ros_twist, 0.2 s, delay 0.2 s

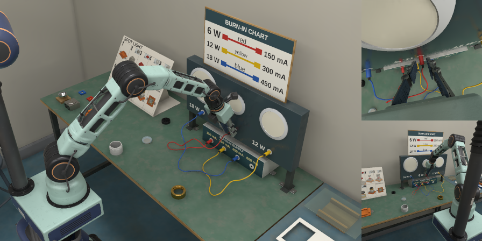R 714 -135 167, 46 0 -89, 0 -100 0, 32. Base. Camera -380 -1050 1229, 54 60 -58, 74 -67 -1

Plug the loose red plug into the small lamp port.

twist: {linear: {x: -0.054, y: -0.002, z: 0.099}, angular: {x: 0.00, y: 0.00, z: 0.00}}
gripper: {position: 0.041}
cmd_vel: {linear: {x: 0.000, y: 0.000}, angular: {z: 0.00}}
